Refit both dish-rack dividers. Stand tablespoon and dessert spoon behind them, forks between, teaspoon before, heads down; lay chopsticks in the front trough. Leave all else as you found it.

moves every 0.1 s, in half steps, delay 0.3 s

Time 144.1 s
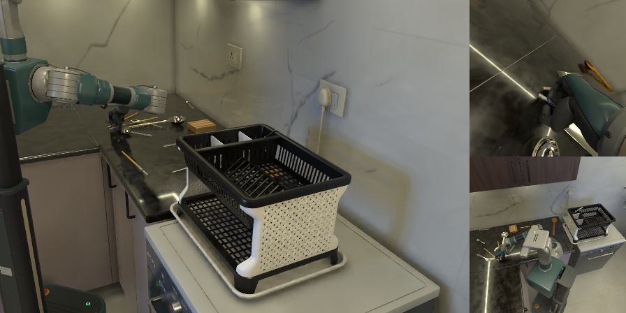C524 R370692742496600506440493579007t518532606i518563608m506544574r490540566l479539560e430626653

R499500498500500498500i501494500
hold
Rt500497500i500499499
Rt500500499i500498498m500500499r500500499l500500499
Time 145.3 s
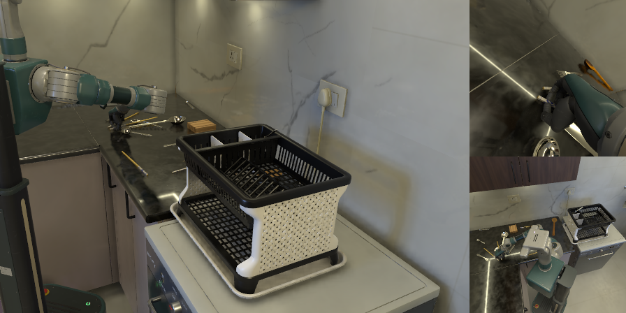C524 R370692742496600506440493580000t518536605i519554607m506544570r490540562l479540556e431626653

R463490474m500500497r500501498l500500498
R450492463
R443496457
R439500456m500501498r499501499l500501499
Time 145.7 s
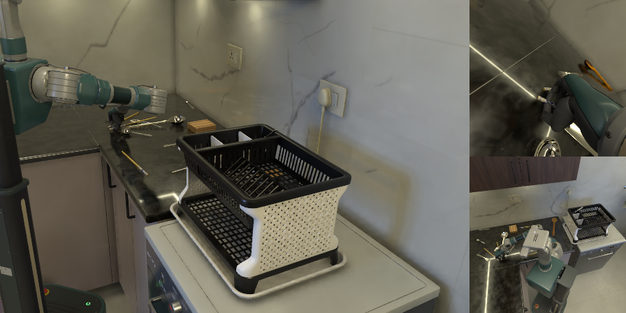C524 R369691741496600506440493580000t517536606i519554608m507544566r491540559l479540553e431626653

R438498458
R440498458
R441500456r500501499l500501499
R439500456e488514507
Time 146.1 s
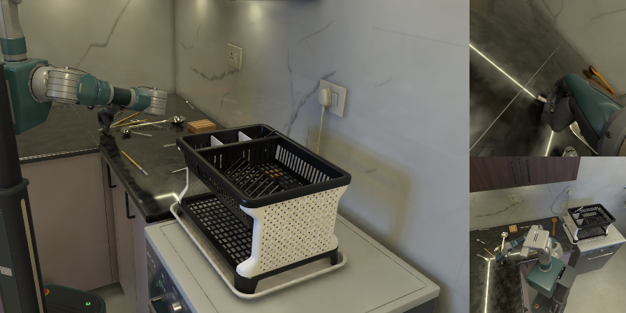C524 R358690732496600506440493580000t517536606i519554608m507544564r490541557l479540552e431627652

R441500456
R442500459
R444502459
R453504466
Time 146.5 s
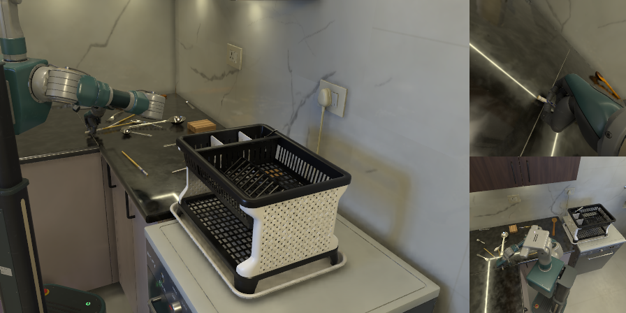C524 R345690723496600506441493580000t517536606i519554608m507545563r490542556l478542551e428631653

R463506474t501503499i501497499r500501500
R479502486t500501500i500499500
R491500494t500499500i500501500r500499500
R499498498t500499500r500499500
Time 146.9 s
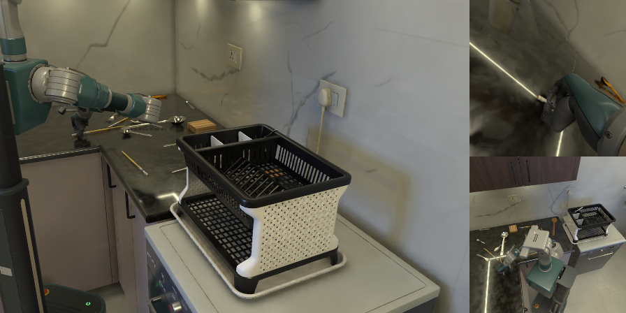C524 R334691715496600506441493580000t517536606i519554608m507545563r490542556l478542551e424636654

R499496498t500498500i500502499
Rt500497501i500502500
Rt500495501i499506500m500500502r500500501l500499501
Rt500497500i499506500m500499506r500499504
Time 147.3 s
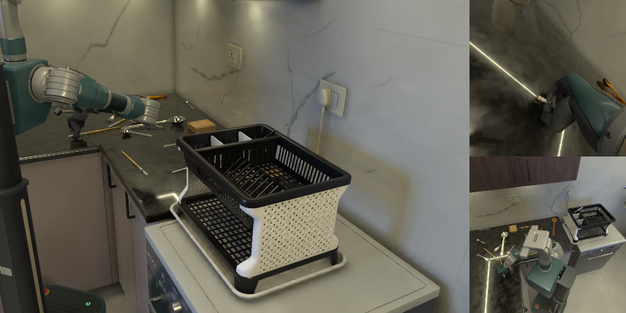C524 R332691713496600506441493580000t517535606i519555608m507545563r490542556l478542551e423637655

Rt500500499l501498505
Rt500501500m500500506r500499507l501499504
Rm500500506l501498504
R498490500r500500504l501498503
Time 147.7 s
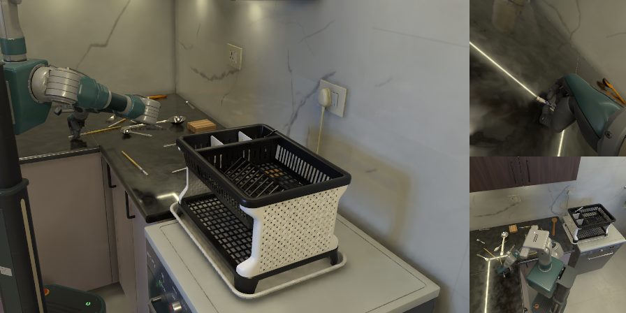C524 R332691713496600506440493580007t517530607i518561608m507544565r490541557l478541552e423637655

R498470500498498500500r500500502l500499503
R512458509498504500500t500495500i500505500r500500502l500500502
R536462530498516500500t499490501i499510500
R559474552498528500500t498487501i498515500l500501501
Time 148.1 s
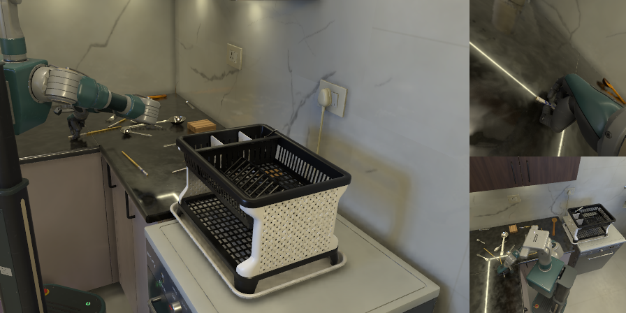C524 R332690713496600506440493580007t517531607i518563608m507544573r490540564l479539557e423637655

R576486566498536500500t498488505i498515506m500500501e513480497
R586494575498540500500t497489505
R588496578496542499500t498493504i499505504
R586496577497542497500
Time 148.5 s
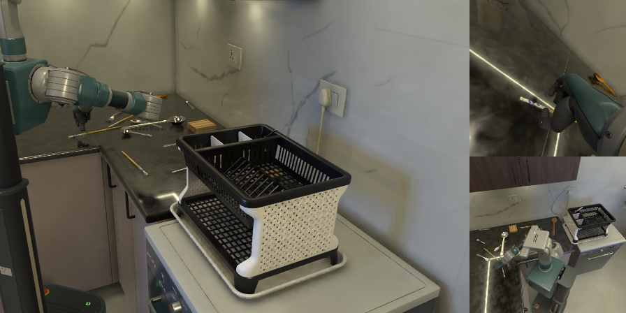C524 R339683720497600505449494586021t517522607i517572608m507544574r490540566l479539559e426632655

R586496575499542498500
R588496576499542498500t501499500e490488516
R588498576498542500500e487486519
R586500575498540500500
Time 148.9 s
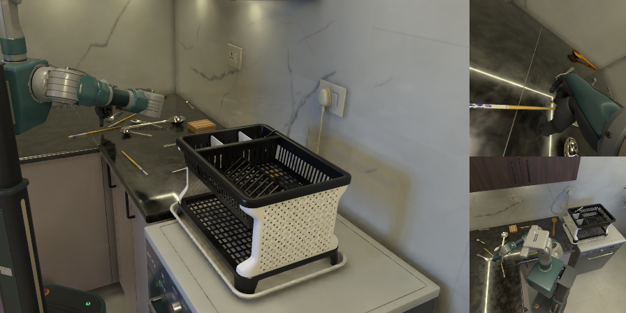C524 R358682736499600503478497597037t514512612i515582614m507544574r490540566l479539559e427630656

R585502573498540500500
R573510563498536500500
R552520546499526498500
R531522526500514498500
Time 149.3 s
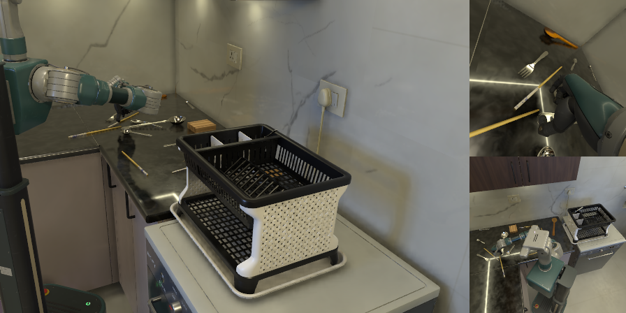C524 R377682753499600501508499600037t515511612i515583614m507544574r490540566l479539559e424627660

R510512509500506498500
hold
hold
hold
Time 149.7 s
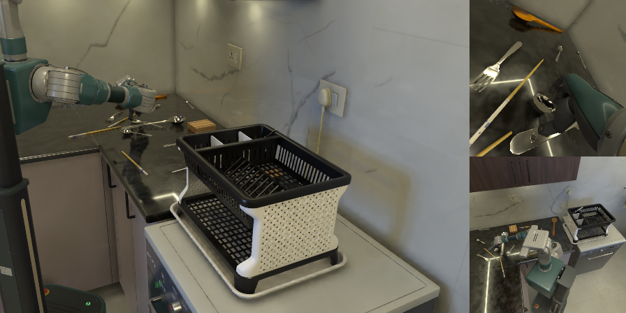C524 R390685764499600499528501596037t515511612i515583614m507544574r490540566l479539559e418628664

hold
R497510497502500500500
R495522497
R497526497
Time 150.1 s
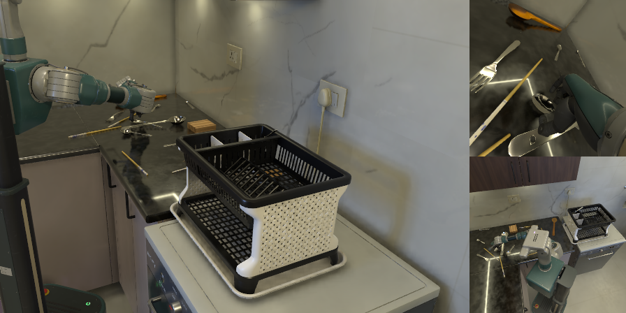C524 R390685764500600499529501596037t515511612i515583614m507544574r490540566l479539559e417628664

R496522499t501503496i501497496
Rt501506494i501495494
R499504498i501495495
Rt501505498i501496498
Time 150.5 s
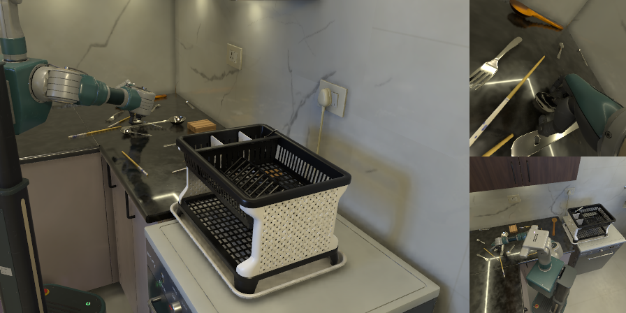C524 R390690764500600500529500596037t515511612i515582613m507544574r490540566l479539559e417630664

R499500498t501505499i501496499
Rt501505500i501495500
Ri500495500
Rt500502500i500495500
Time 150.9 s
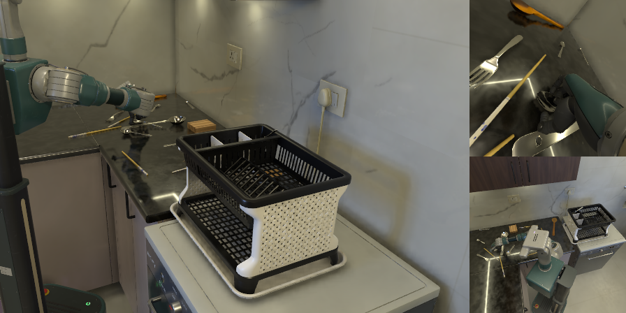C524 R390691764500600500529500596028t516518607i516576608m507544574r490540566l479539559e416631664

Rt500499499i500499499m500500499r500500499
Rt499501499i500498499m500500497r500500497l500500498
Rt500502499l501500497
Rt500503499i500497499m500500497r500500497
Rt501503499m500500497r500500497l501501498
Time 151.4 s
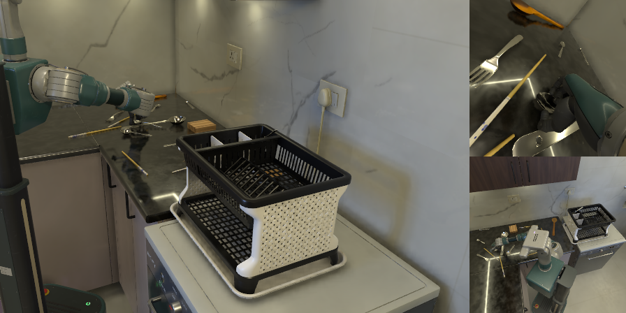C524 R390691764500600500529500596024t517520606i517572608m507544574r490540566l479539559e416631664

Rm500500497l500500498
Rt500503500i501496499m500500497r500501498l500500498
Rm500500497r500501498l500501498
R498498500500494498500
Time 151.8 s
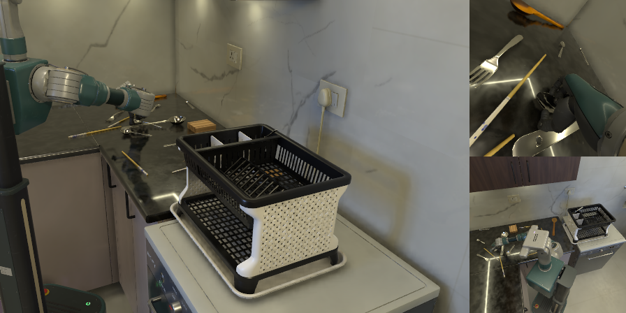C524 R390691764500600500529500596022t517521606i517572607m507544570r490540562l479540556e416631664

R498498500500488498500
R496498501500480498500e504490501
R493498502500474500500
R493498502500472500500
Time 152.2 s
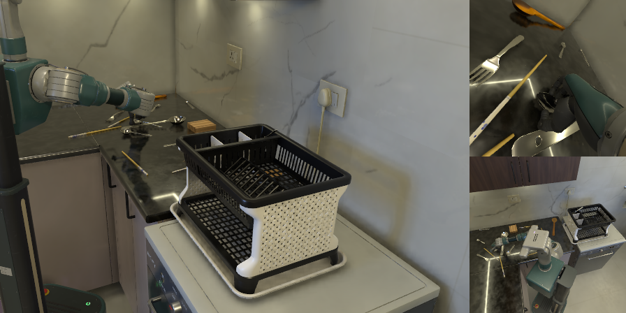C524 R390691764500600500526500597022t517521607i517572607m507544567r491541560l479541554e416631664

R495498503500472500500
R495496503500470500500
R493496504502470500500
R493498504502470500500
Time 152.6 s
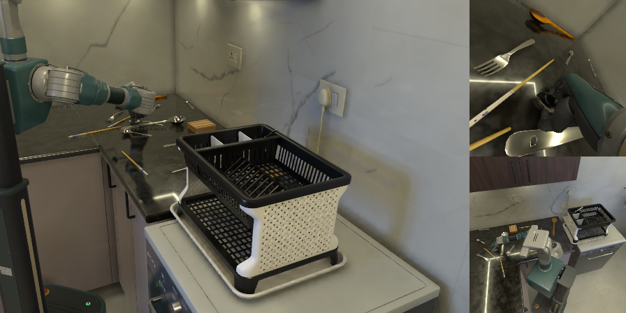C524 R389691765501600500507500600022t517521607i517572607m507544566r491541560l479541554e418629664

R493498502500470500500
R493498502500470500500
R493498504500470500500
R493498502500470498500
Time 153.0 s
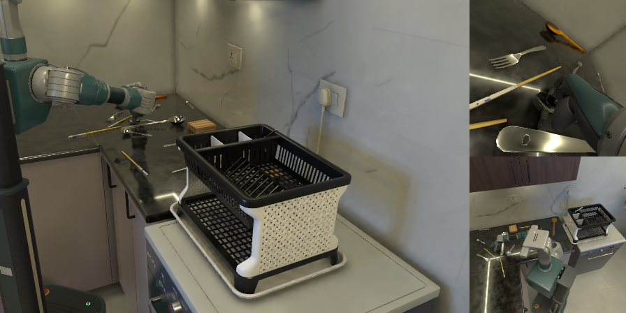C524 R388691766500600500485500599022t517521607i517572607m507544566r491541560l479541554e417629664

R493498502500472498500
R493498502500472500500
R493498502500472500500
R496498501500478500500
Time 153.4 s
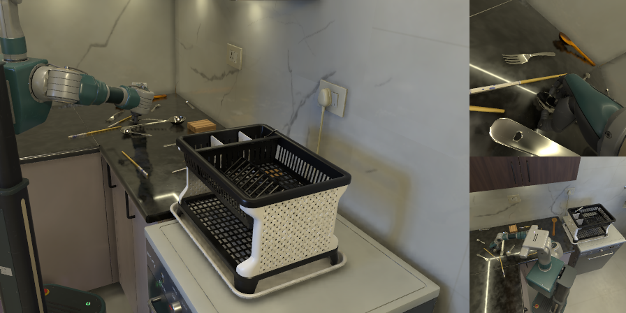C524 R387691767501600500463500593022t517521607i517572607m507544566r491541559l479541554e415629665

R496498499500484500500t500502499i500497499
Rt500501500i500499500
R497496497500498498500t500499500i500501500
Rt500498500i500501500
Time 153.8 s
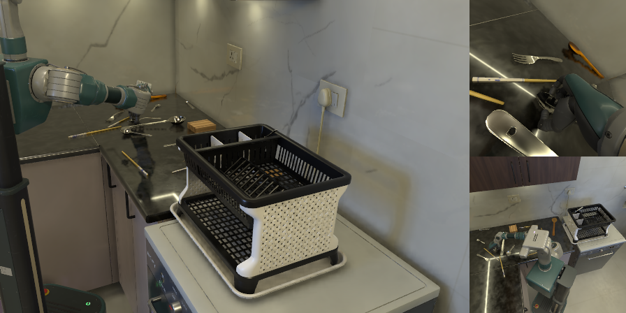C524 R386691768500600500447500585022t517521607i517572607m507544566r491541559l479541554e411630668

R498494500t500498500i500502500
Rt498497500i500502500
Rt499495501i499505501m500500502r500500501l500500501
Ri499505501m500500504r500499503l500498503
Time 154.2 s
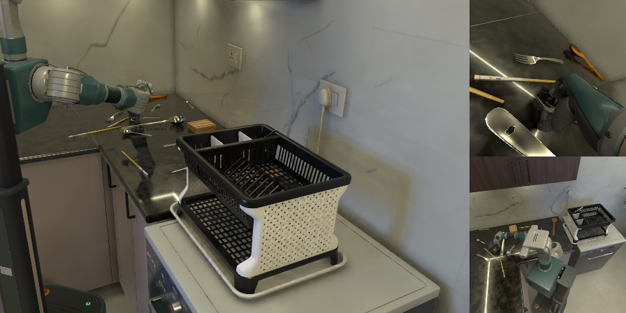C524 R386691768500600500446500584024t517520607i517573608m507544566r491541559l479541554e410629668

Rt500497501m500500506r500498503
Rm500500505r500499503l500498503
Rl500500502
Rm500500502r500500502
